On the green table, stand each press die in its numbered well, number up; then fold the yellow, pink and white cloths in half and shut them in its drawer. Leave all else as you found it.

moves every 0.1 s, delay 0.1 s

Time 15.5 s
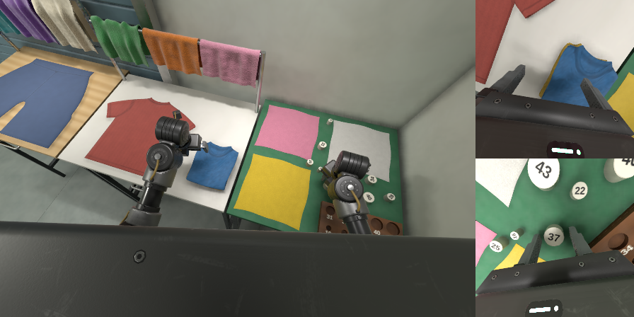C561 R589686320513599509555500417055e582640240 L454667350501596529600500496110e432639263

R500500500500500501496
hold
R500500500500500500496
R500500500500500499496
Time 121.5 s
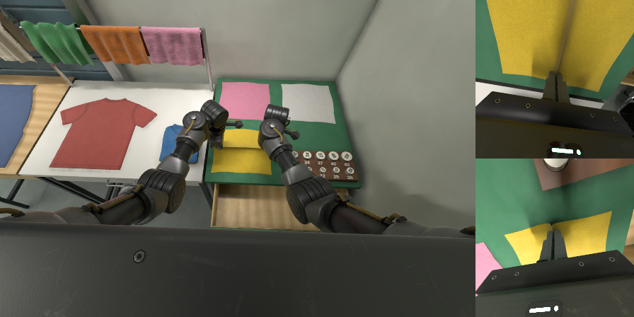C562 R531684360500600501493501400002e545624287 L480684363500600501494501400002e449624293

R500467499506500500500 L500467500505500500500
R500468500508499500500 L499468500507500500500
R500467501510499499500 L500467501509500500500
R500467500510500499500 L500468500511500500500
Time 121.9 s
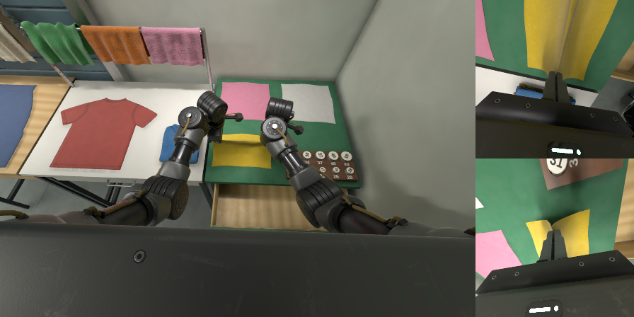C561 R531672361501599510494510401002e552627286 L479672364501600509494509401002e451626290

R500468499510500499500 L500468500511500500500
R500474500509500500500 L500474499509500499500
R500482500506500500500 L500481500506500499500
R500491500503500500500 L500491500503500500500
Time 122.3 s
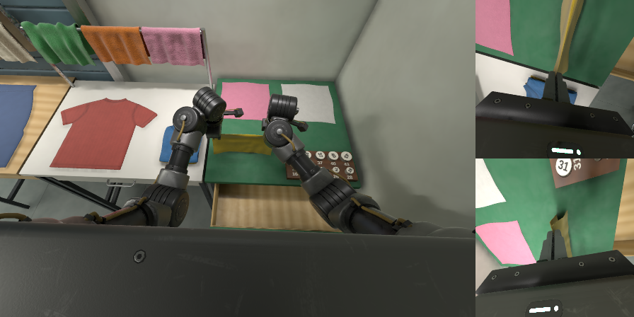C561 R531661361502597523494523403002e561627286 L479660364502598522494522403002e451629285

hold
hold
R500500500
hold
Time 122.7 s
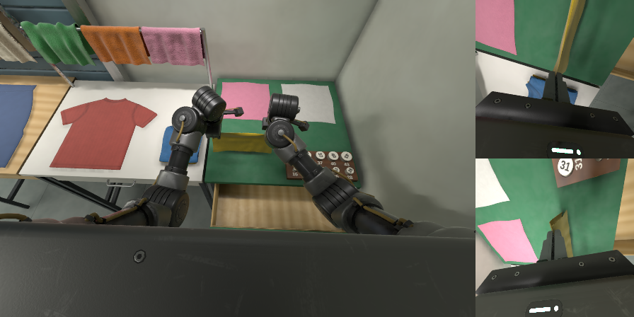C561 R531659360502597524494524403002e563627286 L479659363501597523494524403002e451629284

hold
hold
hold
hold
